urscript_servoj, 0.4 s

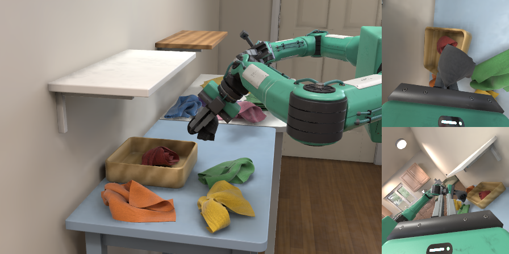R joints 83 67 -86 126 22 19 97, 509 -105 1095, 25 96 13, 84 -15 -52, 8. L joints 90 56 -88 125 52 -76 -18, 604 231 947, 66 -1 -75, -75 1 -66, 7. Torso joints 536. Base. Camera 376 1408 1328, 19 -93 -31, -98 -21 1
servoj([1.4503, 1.1695, -1.5081, 2.1930, 0.3835, 0.3260, 1.6878]) # right
rq_move(236) # right
servoj([1.5679, 0.9780, -1.5390, 2.1758, 0.9091, -1.3351, -0.3176]) # left
rq_move(238) # left
set_torso([0.536])
set_base([0.000, 0.000, 0.0000])

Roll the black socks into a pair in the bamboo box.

servoj([1.4430, 1.1693, -1.5061, 2.1924, 0.3844, 0.3273, 1.6817]) # right
rq_move(234) # right
servoj([1.5192, 0.9815, -1.5764, 2.0549, 0.7832, -1.2304, -0.3389]) # left
rq_move(243) # left
set_torso([0.538])
set_base([0.000, 0.000, -0.0004])
